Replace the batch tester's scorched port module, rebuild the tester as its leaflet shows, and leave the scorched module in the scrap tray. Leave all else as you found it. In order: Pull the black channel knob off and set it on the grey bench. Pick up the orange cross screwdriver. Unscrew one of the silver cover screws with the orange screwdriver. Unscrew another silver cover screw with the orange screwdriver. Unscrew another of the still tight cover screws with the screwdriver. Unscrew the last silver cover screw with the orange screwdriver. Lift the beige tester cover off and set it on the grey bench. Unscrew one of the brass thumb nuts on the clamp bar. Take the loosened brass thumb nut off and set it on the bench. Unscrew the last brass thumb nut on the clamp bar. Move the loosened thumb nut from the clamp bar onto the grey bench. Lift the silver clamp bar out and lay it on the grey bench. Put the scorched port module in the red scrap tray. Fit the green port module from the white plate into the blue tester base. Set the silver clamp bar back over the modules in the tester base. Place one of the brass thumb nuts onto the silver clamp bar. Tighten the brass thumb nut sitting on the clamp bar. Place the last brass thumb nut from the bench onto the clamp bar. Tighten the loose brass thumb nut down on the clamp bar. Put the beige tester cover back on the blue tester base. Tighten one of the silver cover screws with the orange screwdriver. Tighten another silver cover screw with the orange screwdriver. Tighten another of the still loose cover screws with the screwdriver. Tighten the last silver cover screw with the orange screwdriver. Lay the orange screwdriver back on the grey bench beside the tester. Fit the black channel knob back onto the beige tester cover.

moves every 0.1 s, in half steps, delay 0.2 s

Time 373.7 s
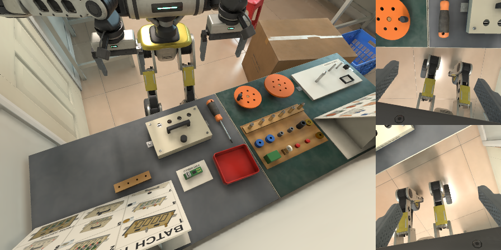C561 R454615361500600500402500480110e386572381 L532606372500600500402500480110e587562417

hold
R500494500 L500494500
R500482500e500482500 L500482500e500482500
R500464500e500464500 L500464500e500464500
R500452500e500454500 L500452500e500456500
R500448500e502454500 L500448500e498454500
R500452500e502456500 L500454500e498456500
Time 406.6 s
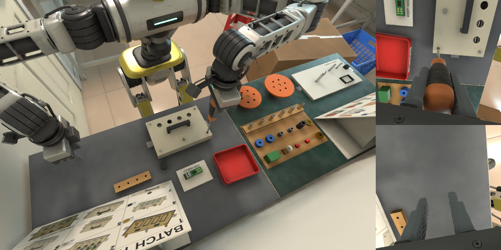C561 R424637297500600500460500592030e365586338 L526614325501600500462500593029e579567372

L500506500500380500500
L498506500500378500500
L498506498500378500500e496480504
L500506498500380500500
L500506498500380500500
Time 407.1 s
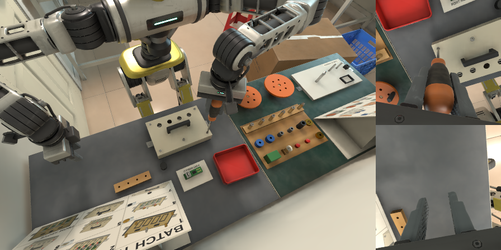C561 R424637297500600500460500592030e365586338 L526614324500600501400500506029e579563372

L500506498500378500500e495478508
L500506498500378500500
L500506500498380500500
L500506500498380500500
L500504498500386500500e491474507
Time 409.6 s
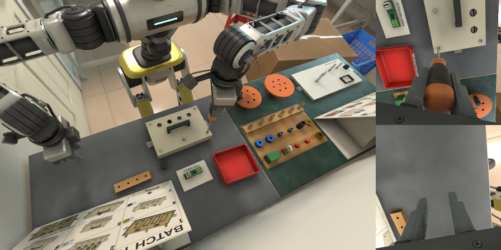C561 R424637297500600500460500592030e365585338 L526613324501600500510500599029e580568371

L500500498500620500500
L500500498500620500500
L500500500500618500500e500508498
L500500500500610500500
L498506500500570500500
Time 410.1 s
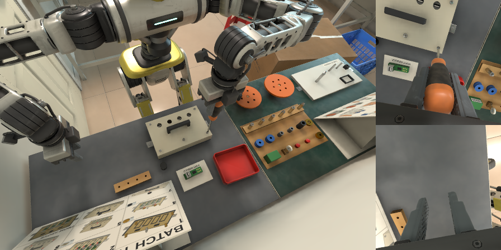C561 R424637297500600500460500592030e365586338 L526613324500600500594500534029e580572370

L498512500
L500510500500504500500
hold
hold
L502508500500450500500
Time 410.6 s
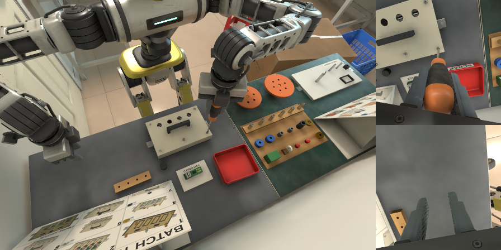C561 R424637297500600500460500592030e365585338 L526614324500600499600500492029e580574370

L502508500500400500500e502490504
L500506500500380500500
L500506500500378500500
L500506500500380500500
L500506500500380500500e502488504
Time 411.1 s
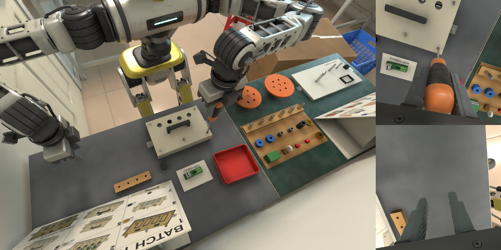C561 R424637297500600500460500592030e365586338 L526614324500600500582500558029e580572370

L500506500500378500500
L500506500500378500500
L500506500500378500500e500486504
L500506500500378500500
L498506500498378500500
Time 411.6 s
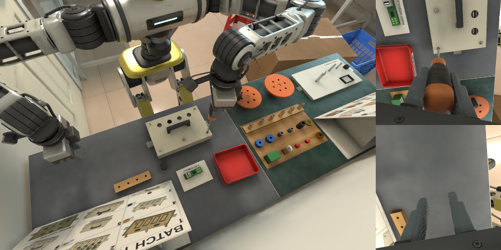C561 R424637297500600500460500592030e365585338 L526614324501600500484500599029e580569371

L498506500500380500500e500482506
L500506500500380500500
L500506498500378500500
L500506498500378500500
L500506498500378500500e498480506
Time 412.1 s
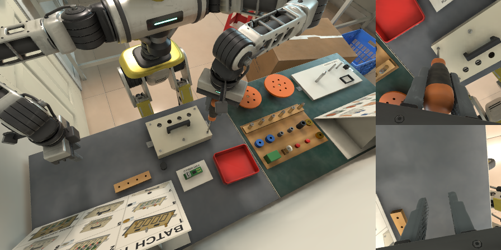C561 R424637297500600500460500592030e365586338 L526614325500600501404500529029e579564372

L500506500498380500500
L500506500498380500500
L500506498500378500500e494478506
L500506496500378500500
L500506498500378500500
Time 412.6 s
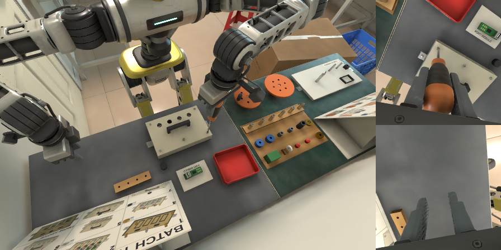C561 R424637297500600500460500592030e365586338 L526614324499600500432500426029e579560373

L500504498500388500500
L500498500500430500500
L500492500500480500500
L500492500498542500500e502498502
L500494500500592500500e504510496
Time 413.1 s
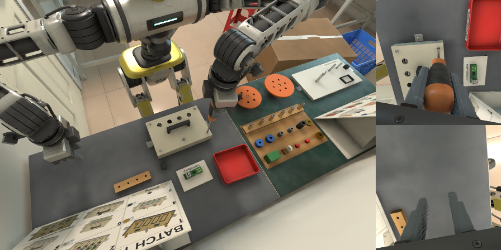C561 R424637297500600500460500592030e365586338 L525614324499600500512500401029e577555375

L500500502500614500500
L500500500500618500500
L500500502500620500500e502518494
L500500502500620500500
L500500502500620500500
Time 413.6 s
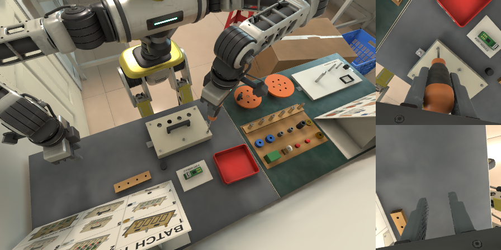C561 R424637297500600500460500592030e365585338 L525613324499600500430500429029e578559374

L502500500500618500500
L502500500500618500500e500514494
L502500500500618498500
L500500500500620500500
L500500500500620500500
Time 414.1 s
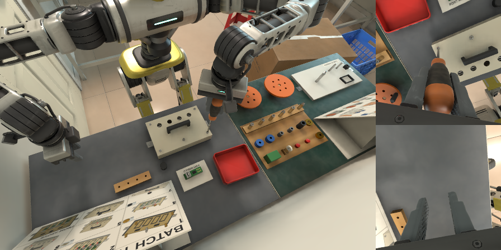C561 R424637297500600500460500592030e365586338 L526613324500600500405500532029e579564372

L500500500500618500500e500514496
L500500500500618500500
L500500500500620500500e500510498
L502500498500620500500
L502498498500618500500
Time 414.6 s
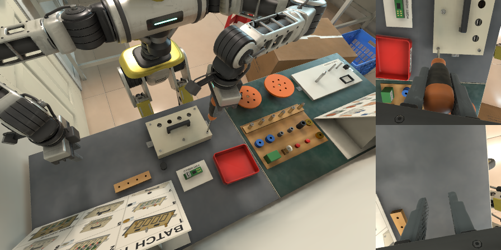C561 R424637297500600500460500592030e365586338 L526613324500600500488500599029e580569371

L500500498500618500500e502512498
L500500500500620500500
L500500500500620500500
L500500498500618500500e500510498
L498500498500610500500
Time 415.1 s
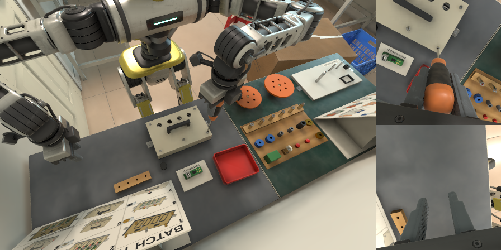C561 R424637297500600500460500592030e365585338 L526613324500600500584500554029e580572370

L498506500500570500500
L500512500500518500500
L502510500498454500500
L502508502500404500500e502490504
L502506500500384500500
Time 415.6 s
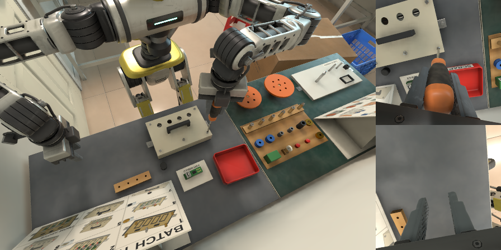C561 R424637297500600500460500592030e365585338 L526614324500600500600500499029e579575369

L500506500500380500500
L500506500500378500500
L500506502500378500500e502488504
L500506502500380500500
L500506500500380500500
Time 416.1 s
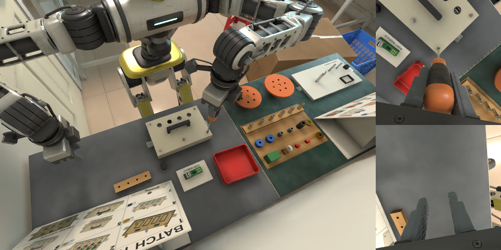C561 R424637297500600500460500592030e365586338 L526614324501600500548500588029e580572370

L498506500500380500500e500484504
L498506500500378500500
L498506500500378500500
L498506500500380500500
L498506500500380500500e498482504
